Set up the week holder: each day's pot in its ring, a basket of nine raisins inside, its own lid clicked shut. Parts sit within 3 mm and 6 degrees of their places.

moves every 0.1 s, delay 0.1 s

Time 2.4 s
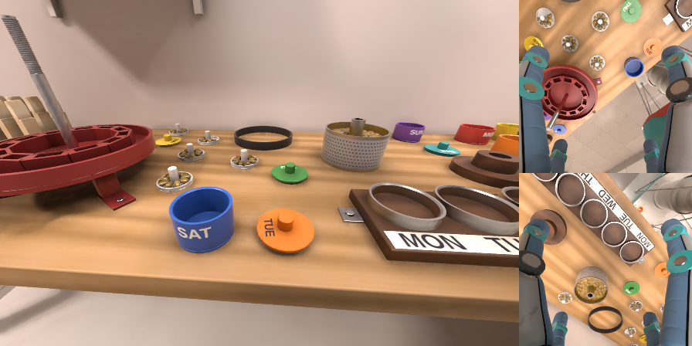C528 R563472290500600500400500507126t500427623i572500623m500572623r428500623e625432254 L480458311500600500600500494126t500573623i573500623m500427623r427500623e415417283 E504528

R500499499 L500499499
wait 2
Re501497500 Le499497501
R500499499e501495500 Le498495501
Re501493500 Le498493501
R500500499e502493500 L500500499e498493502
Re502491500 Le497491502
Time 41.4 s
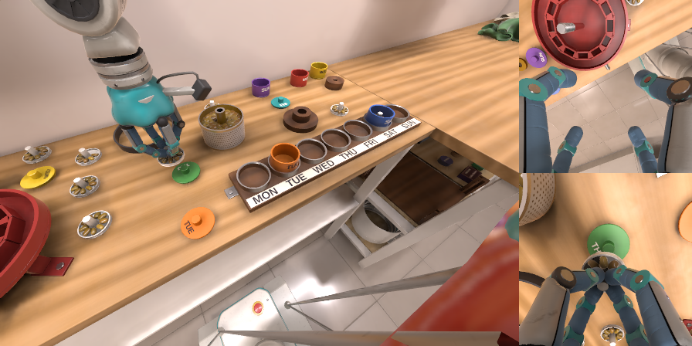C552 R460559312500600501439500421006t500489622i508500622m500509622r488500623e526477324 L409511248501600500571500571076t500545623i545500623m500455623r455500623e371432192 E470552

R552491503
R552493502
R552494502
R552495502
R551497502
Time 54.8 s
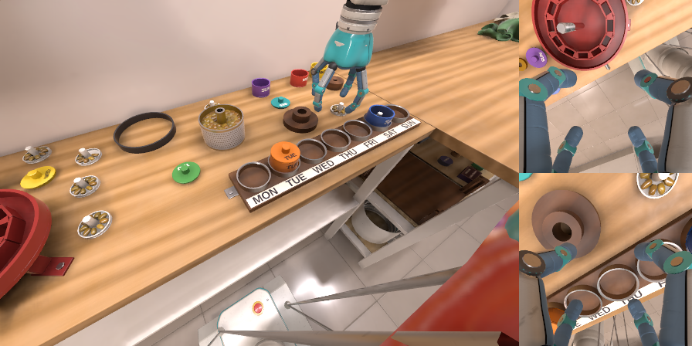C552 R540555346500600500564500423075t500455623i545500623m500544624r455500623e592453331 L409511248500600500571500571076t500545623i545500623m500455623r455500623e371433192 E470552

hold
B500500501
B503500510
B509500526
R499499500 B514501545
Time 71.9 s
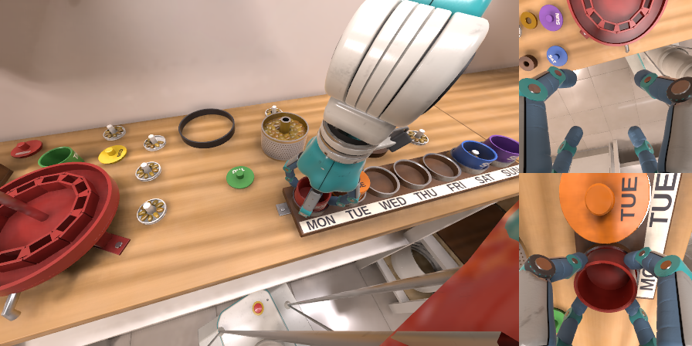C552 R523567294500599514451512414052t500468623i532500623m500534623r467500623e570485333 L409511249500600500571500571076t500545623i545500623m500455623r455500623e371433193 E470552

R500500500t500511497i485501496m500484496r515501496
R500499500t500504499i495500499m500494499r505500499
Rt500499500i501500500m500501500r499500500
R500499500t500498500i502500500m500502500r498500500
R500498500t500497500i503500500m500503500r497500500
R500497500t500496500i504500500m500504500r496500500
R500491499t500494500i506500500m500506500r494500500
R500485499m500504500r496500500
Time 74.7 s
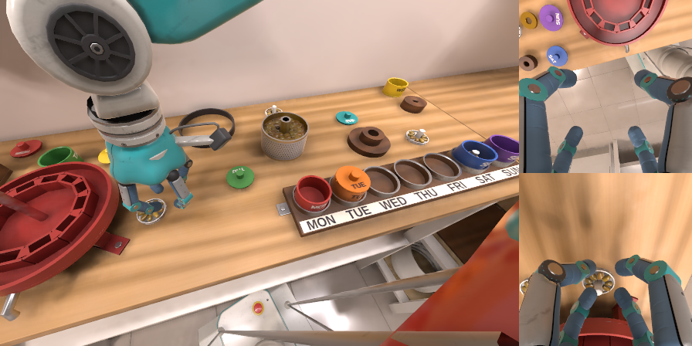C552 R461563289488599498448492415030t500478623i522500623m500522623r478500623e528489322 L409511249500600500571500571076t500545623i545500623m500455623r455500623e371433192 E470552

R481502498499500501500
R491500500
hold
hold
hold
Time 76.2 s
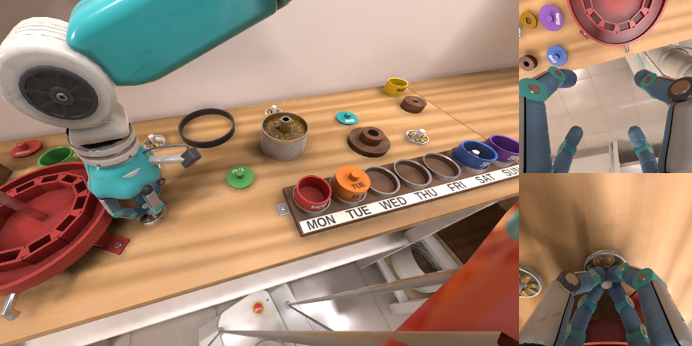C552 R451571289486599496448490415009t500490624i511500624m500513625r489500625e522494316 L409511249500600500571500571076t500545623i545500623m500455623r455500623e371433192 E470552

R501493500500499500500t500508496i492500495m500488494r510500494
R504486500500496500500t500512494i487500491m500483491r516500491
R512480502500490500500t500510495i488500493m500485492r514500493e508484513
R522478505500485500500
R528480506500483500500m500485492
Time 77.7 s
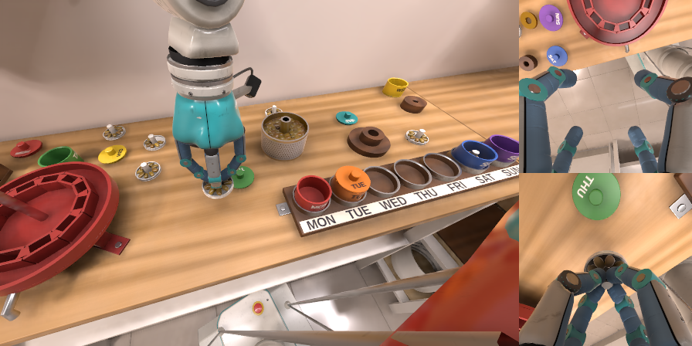C552 R485555294493599488524490403007t500492624i510500623m500512624r490500623e547478333 L409511249501600500571500571076t500545623i545500623m500455623r455500623e371433192 E470552

R528497499500482500500
R528497499500482500500i485500491m500481489r517500490
R528498499500481500500e518489504
R529498499500481500500i484500491
R530498499500482499500t500513493
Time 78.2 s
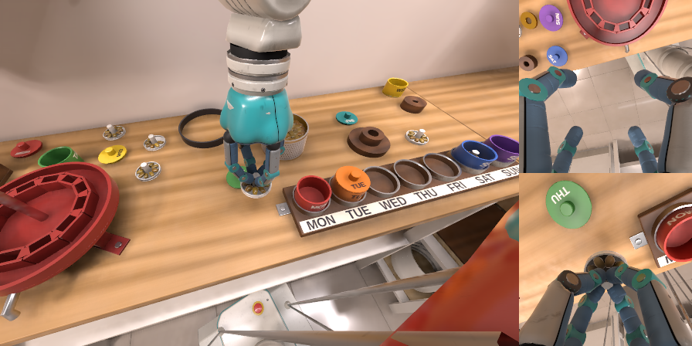C552 R500555293497599487556490417006t500492624i510500623m500512624r490500623e557473335 L409511249500600500571500571076t500545623i545500623m500455623r455500623e371433192 E470552

R531499499500482499500
R532499499500481500500
R533498500500481500500
R532498500500483500500
R526499500500487500500
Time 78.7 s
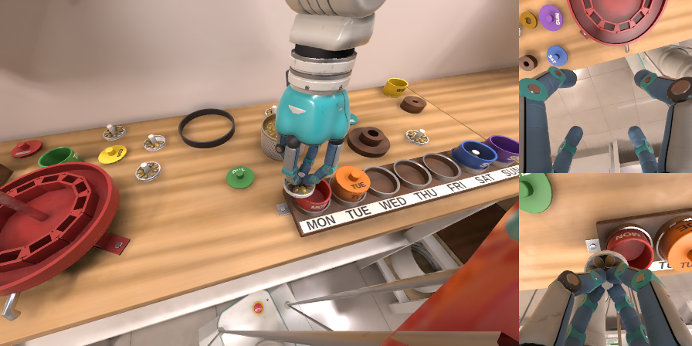C552 R517554293502599486580490441006t500492624i510500623m500512624r490500623e568469336 L409511249500600500571500571076t500545623i545500623m500455623r455500623e371433192 E470552

R518500499500491500500
R509499499500495500500
R503499500
hold
hold
R498500502i484501491m499481489r518501490
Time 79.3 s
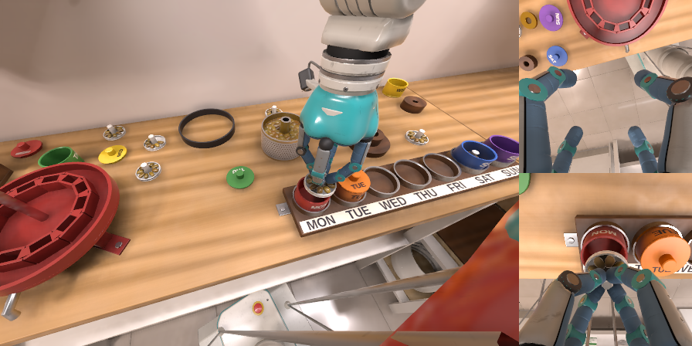C552 R523554293504599487587490451006t500492624i510500623m500512624r490500623e574467335 L409511249500600500571500571076t500545623i545500623m500455623r455500623e371433192 E470552

R496502504
R497503503
R499504500
R500507499i484501490m499481489r518501489
R501510500
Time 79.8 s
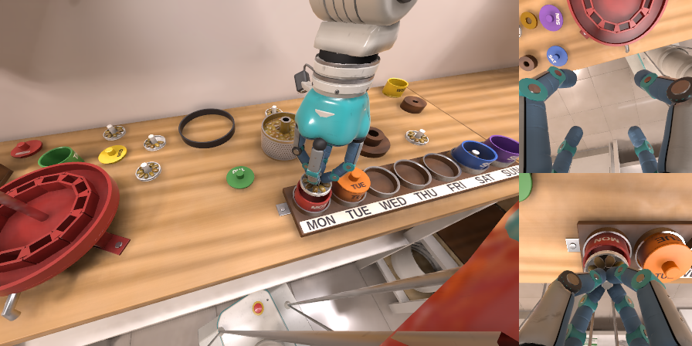C552 R522556295504599487586490451006t500492624i510500623m500512624r490500624e574468335 L409511249500600500571500571076t500545623i545500623m500455623r455500623e371433192 E470552

R501512500
R500513499
R500512499t500512493i484501491m499481489r518501489
R500509499i484501491m499481489r518501489
R500505500i484501491m499481489r518501489
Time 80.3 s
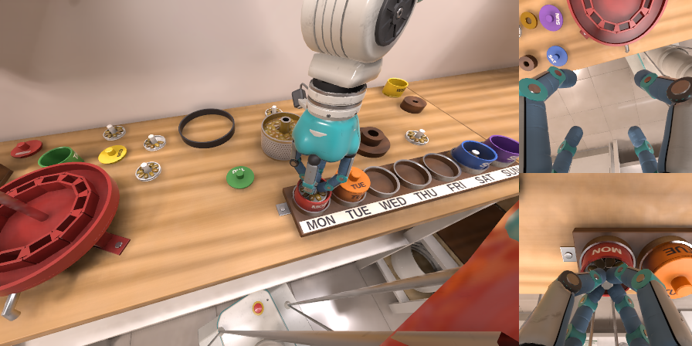C552 R522563295504599487586490451006t500492624i510500623m500512624r490500624e572473335 L409511249500600500571500571076t500545623i545500623m500455623r455500623e371433192 E470552

Ri484501490m499481489r518501489
Ri484501490m499481489r518501489
Ri484502490m499481489r518502489
Rt500509495i488501493m499485492r514501492
Rt500503499i496500498m500495498r505500498
Rt500499500i501500500m500501500r499500500
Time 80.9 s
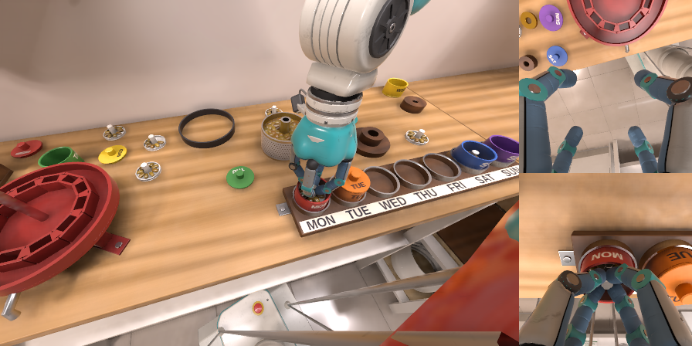C552 R522565295504599487586490451006t500492624i510500623m500512624r490500624e572474335 L409511249500600500571500571076t500545623i545500623m500455623r455500623e371433192 E470552

Rt500498500i502500500m500502500r498500500
Rt500497499i503500499m500503499r497500499
Rt500496499i504500499m500504499r496500499
Rt500488499i512500500m500510499r490500499
Rt500490500m500507500r491500500
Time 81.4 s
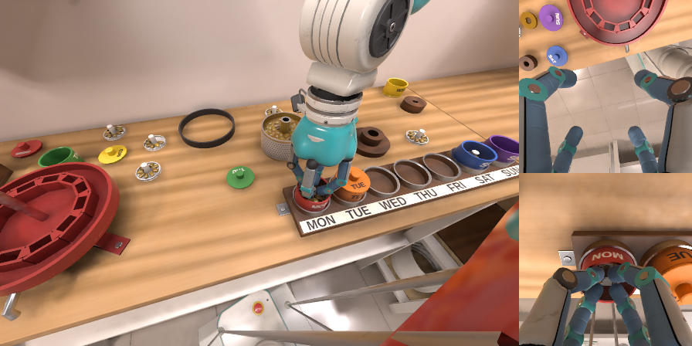C552 R522564295504599487586490451013t500488623i513500622m500515623r487500623e572474335 L409511249500600500571500571076t500545623i545500623m500455623r455500623e371433192 E470552

Rt500491500i512500501
Rt500492501i512500502
R500500501t500492502i512500503m500501500r496500501
R500500501t500491502i512500503
R500500501t500491503i512500503r495500501
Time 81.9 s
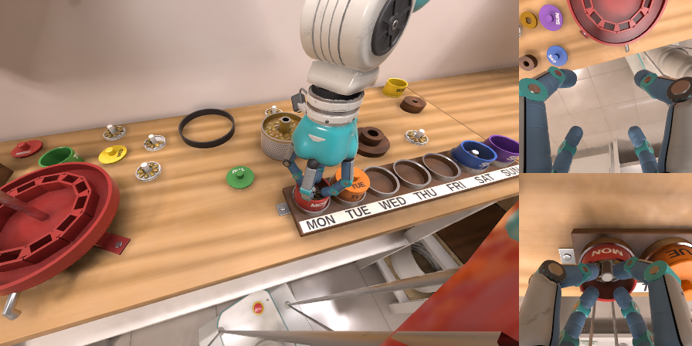C552 R522564295504599487586490451026t500482621i519500621m500521623r481500622e572473335 L409511249500600500571500571076t500545623i545500623m500455623r455500623e371433193 E470552

R499499501t500491503i513500503
R499496501t500493503i507500503r496500501
R499491501t500499501i501500501m500496499r502500500
R500485502500501500500t500505498i493500498m500491496r509500497
R498477510501506501500t500508497i489500496m500489496r512500496
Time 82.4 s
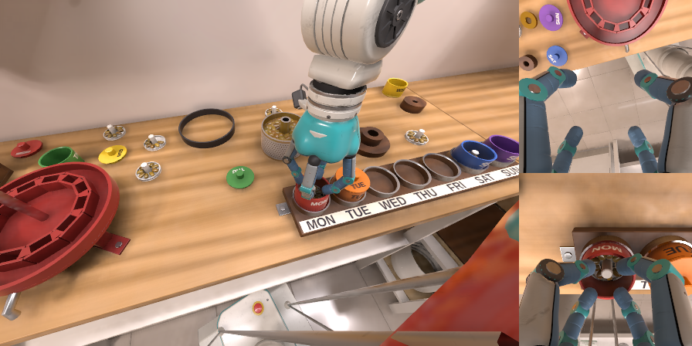C552 R522562295504599487586490451030t500477623i524500623m500521623r479500623e573472335 L409511249500600500571500571076t500545623i545500623m500455623r455500623e371433193 E470552

R496473520502511502500t500499501i500500501m500504501r497500501
R494477532503515502500
R492482540503517502500m500508503
R492487544503519502500
R492491544504519502500
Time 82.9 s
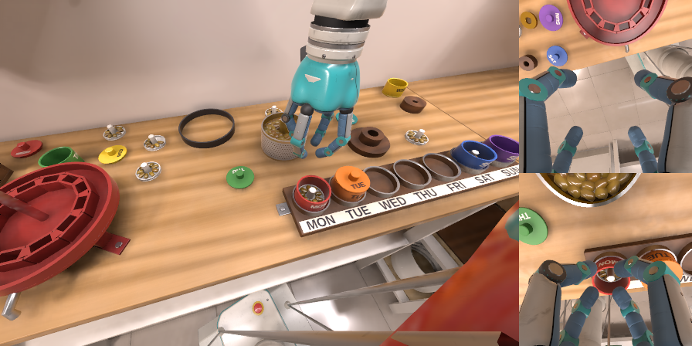C552 R520551308499600490574494433028t500479623i521500623m500520622r480500623e579462335 L409511249500600500571500571076t500545623i545500623m500455623r455500623e371433192 E470552

R493495542504519502500e504492499
R493497541504518502500e499495500
R493499542504518501500e500501500
R493501541504518501500e496504501
R493504541504519501500
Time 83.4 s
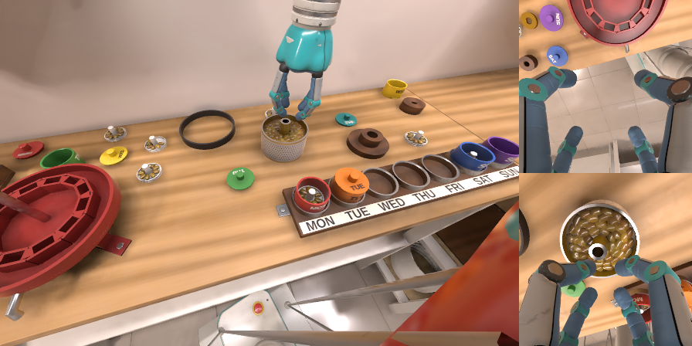C552 R515549331494600499547502412029t500479623i522500623m500521623r479500623e582460334 L409511249500600500571499571076t500545623i545500623m500455623r455500623e371433193 E470552

R492506542505519501500
R494514540505518500500
R494517540505518500500
R495523537504517500500
R496525532504515500500
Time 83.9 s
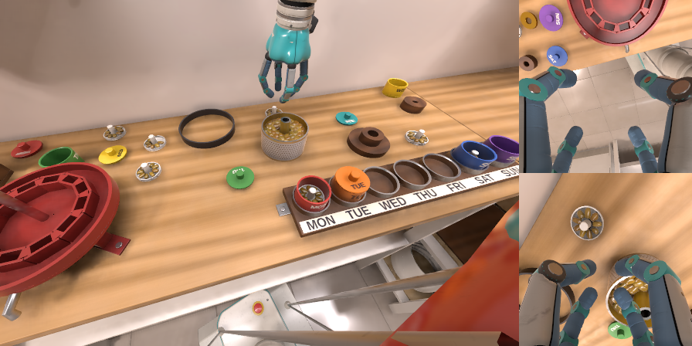C552 R512555354494599509515510402029t500479623i522500623m500521623r479500623e576465335 L409511249500600500571500571076t500545623i545500623m500455623r455500623e371433192 E470552

R498520522503511500500
R499513513502507500500
R500505505
R500501500
hold
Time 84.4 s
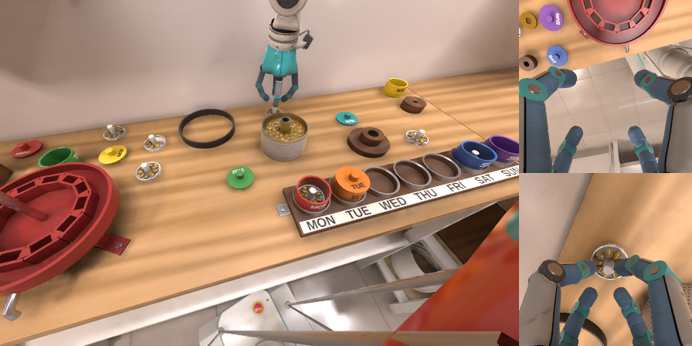C552 R511564365496599514497514401029t500479623i522500623m500521623r479500623e570473335 L409511249500600500571500571076t500545623i545500623m500455623r455500623e371433192 E470552

hold
R500506500t500505500i495500500m500495500r505500500
R500513500
R500514500t500506500i495500500m500495500r505500500
R500511500t500506500i495500500m500495500r505500500e493505500
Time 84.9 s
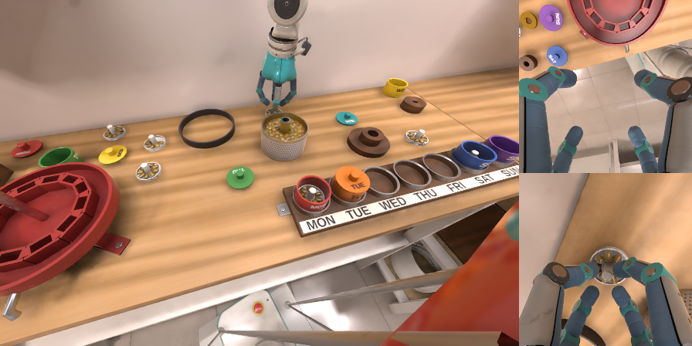C552 R510568365496599514497514401022t500483623i518500623m500518623r482500623e569475335 L409511249500600500571500571076t500545623i545500623m500455623r455500623e371433192 E470552

R501507499t500505500i495500500m500495500r505500500e496503500
R501502499500500500500t500506500i495500500m500495500r505500500
Rt500506500i495500500m500494500r505500500
Rt500506500i495500500m500494500r505500500
R500499499t500500499i494500500m500499500r506500500
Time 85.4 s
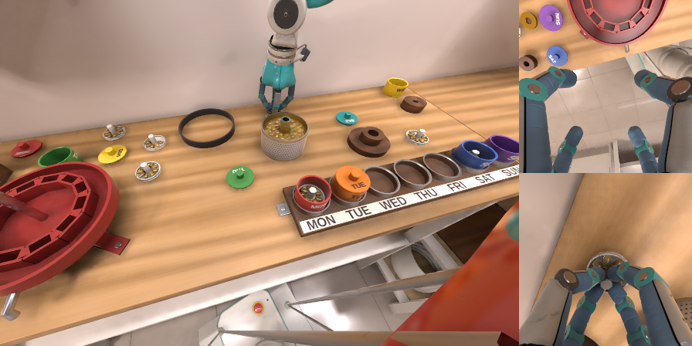C552 R511571365496599514497514401009t500490624i512500624m500512624r488500624e567476335 L409511249500600500571500571076t500545623i545500623m500455623r455500623e371433192 E470552

R500498499t500504498i496500498m500494497r504500498
R501494499t500509495i490500494m500488493r510500494
R504487498500501500500t500513493i484500490m500482490r515500490
R516482495500502500500t500513492i483500489m500481489r517500489
R529481491500503500500r516500490
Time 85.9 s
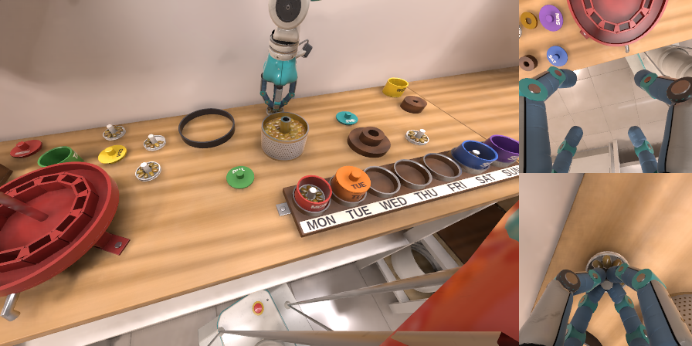C552 R512568364497599514497513401007t500491623i511500623m500512624r491500623e569475335 L409511248501600500571500571076t500545623i545500623m500455623r455500623e371433192 E470552

R542484487500504500500t500512493
R549487484500505500500r515500491
R551489483500506500500
R551489483500507500500
R551490483500507499500e540482483
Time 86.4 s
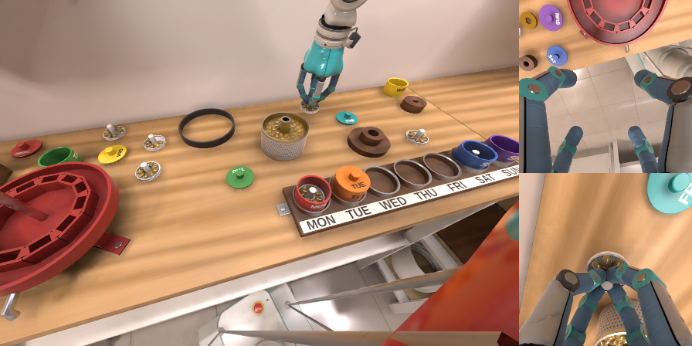C552 R535561357498599514487514402006t500492623i510500623m500512624r491500623e589466332 L409511249501600500571500571076t500545623i545500623m500455623r455500623e371433192 E470552

R551491482500506499500e538482481
R551491482500506500500e539483477
R552492481499507500500e538483474
R551493481499507500500
R550493481500507500500
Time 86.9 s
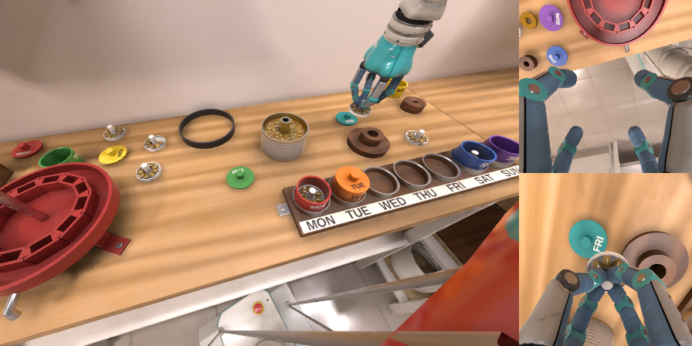C552 R563557347500599514475513404006t500492623i510500623m500512624r491500623e611457321 L409511249500600500571500571076t500545623i545500623m500455623r455500623e371433193 E470552

R550493481500507500500
R551493480500507500500
R551494480500507500500
R551495480500507499500
R550497479500506499500
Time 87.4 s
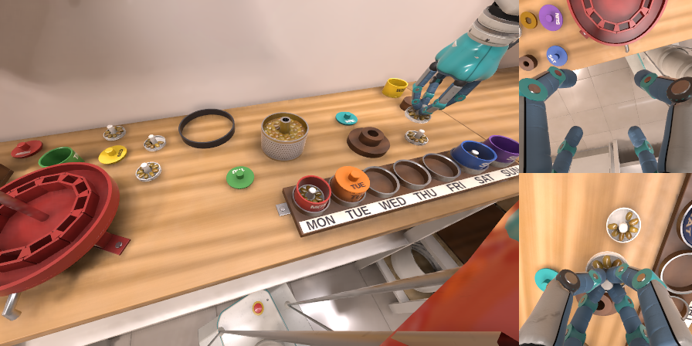C552 R590554337501599514463513408006t500492623i510500623m500512624r491500623e627448303 L409511249500600500571500571076t500545623i545500623m500455623r455500623e371433193 E470552

R550498479500506500500
R550498479500506500500
R550499479500506500500
R546500480500505500500
R541500482500504500500e504492482
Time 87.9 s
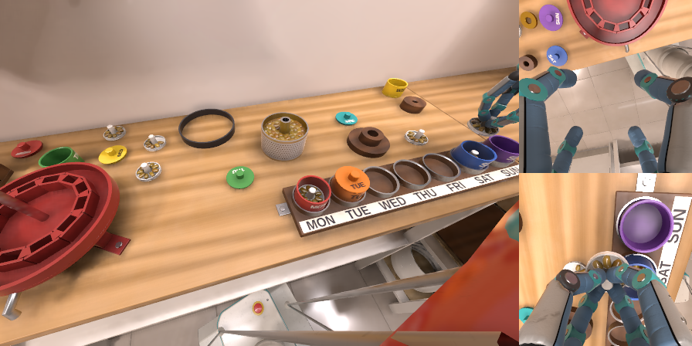C552 R616554326503599514453513413006t500492623i510500623m500512624r491500623e633439287 L409511249500600500571500571076t500545623i545500623m500455623r455500623e371433193 E470552

R530500487e503496487
R518499492500501500500
R509499496t500511494i483501490m501481488r515501491
hold
hold
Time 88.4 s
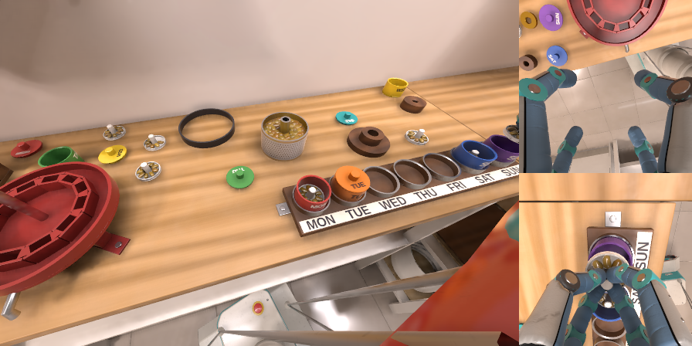C552 R628554321504599513450513414006t500492623i510500623m500511624r491500623e634436281 L409511249500600500571500571076t500545623i545500623m500455623r455500623e371433193 E470552

hold
hold
hold
R499499500
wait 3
R500505499
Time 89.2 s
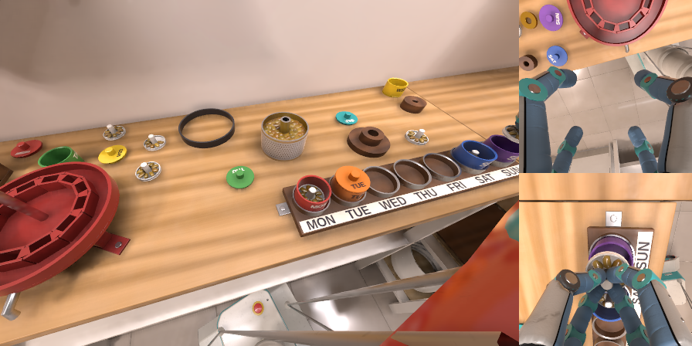C552 R628554321504599513450513414006t500491623i510500623m500511623r491500623e634436281 L409511249500600500571500571076t500545623i545500623m500455623r455500623e371433192 E470552

R501510499
R501512499
R500512499
R501512499i483501490m501481489r515501491
R501513500i483501490m501481489r515501491
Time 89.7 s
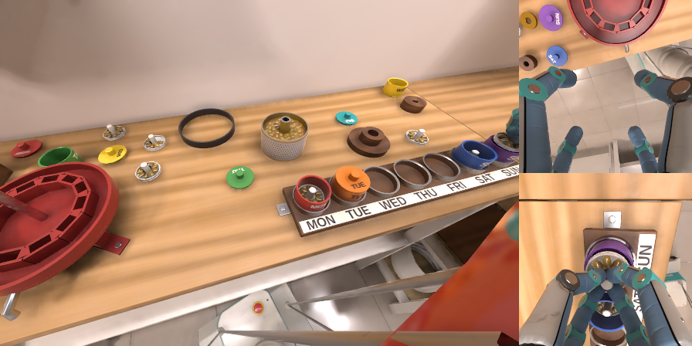C552 R628559320504599513450513414006t500491623i510500623m500511623r491500623e634439286 L409511249500600500571500571076t500545623i545500623m500455623r455500623e371433192 E470552

R501512499i483501490m501481489r515501491
R500509500i483501490m501481489r515501491
R500505499i483501490m501481489r515501491
Ri483501490m501481489r515501491
R500500500i483501490m501481489r515501491
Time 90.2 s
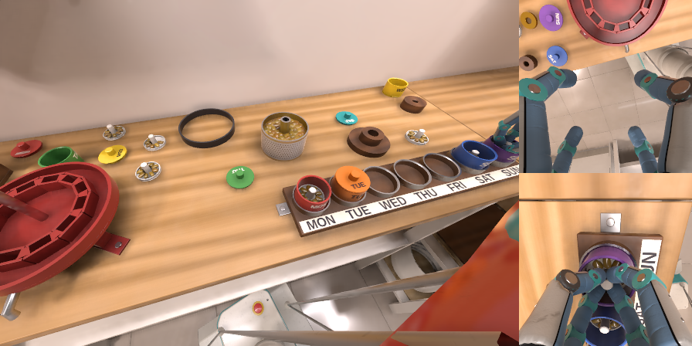C552 R628564320504599513450513414006t500491623i510500623m500511624r491500623e633443291 L409511249500600500571500571076t500545623i545500623m500455623r455500623e371433192 E470552

Ri483501490m501481489r515501491
Rt500508496i487501493m501485492r512501494
R500499500501500501500t500503499i495500498m500495498r504500498
R500499499t500499500i501500500m500501500r499500500
R500498499t500498500i502500500m500502500r498500500
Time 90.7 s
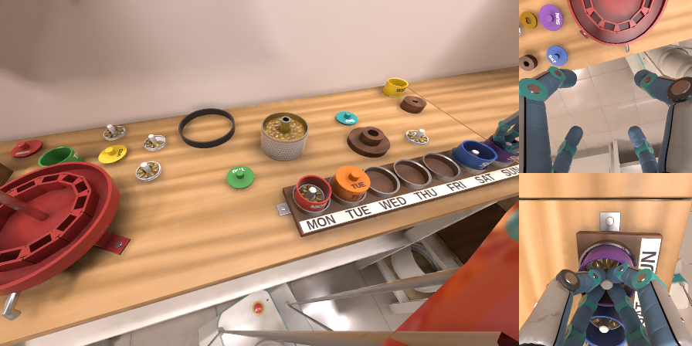C552 R628564320503599513450513414007t500491624i511500623m500511624r490500623e633443291 L409511249500600500571500571076t500545623i545500623m500455623r455500623e371433193 E470552

Rt500497499i503500499m500503499r497500499
R501497501t500496499i504500499m500504499r496500499
R501495500t500489500i512500500m500512500r490500500
R501489499t500491500i510500500m500512500
R500483500i506500500m500511500
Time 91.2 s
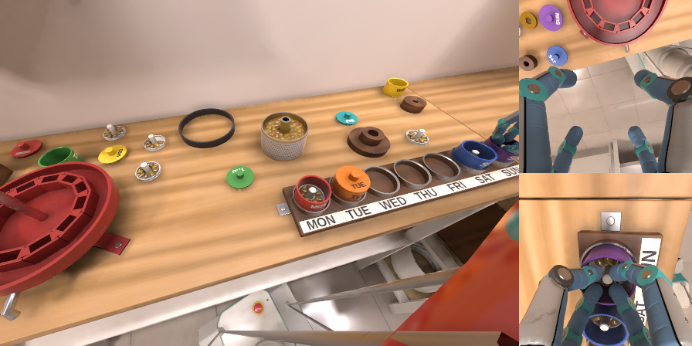C552 R628564320503599514450513414018t500485623i516500623m500516623r485500623e633442290 L409511249500600500571500571076t500545623i545500623m500455623r455500623e371433192 E470552

R497475505500499500500m500506500
R494467509498498500500m500499500
R491458514497496500500e503485475
R488452518496495501500m500496500
R486451521496494501500
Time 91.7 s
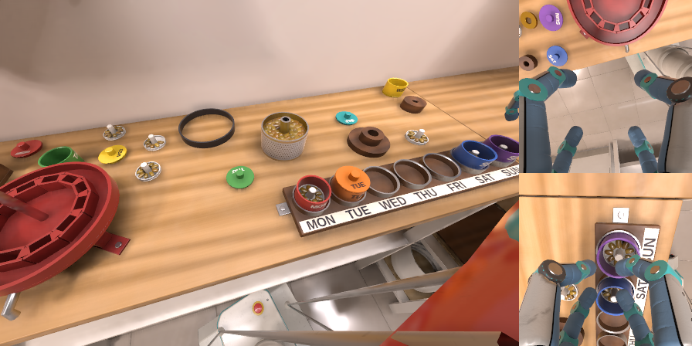C552 R625549324503599512453512413032t500479623i522500623m500524623r478500623e634435280 L409511249500600500571500571076t500545623i545500623m500455623r455500623e371433192 E470552

R485452523495493501500
R486452524495493501500
R487453524495494501500
R488456523496495501500
R489461521497496500500
